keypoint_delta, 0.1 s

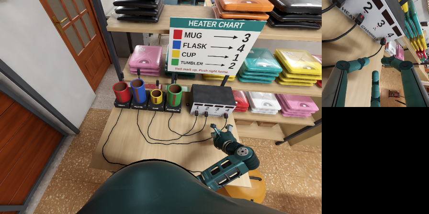R 345 651 315, 42 57 71, 90 -38 -23, 34, tips 0 -25 152, 22 13 152, -22 13 152. Base. Camera 733, 0 80 60, 100 0 0

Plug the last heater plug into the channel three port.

R453495463533511478533510451t500499500i500500500m500500500 B500500500
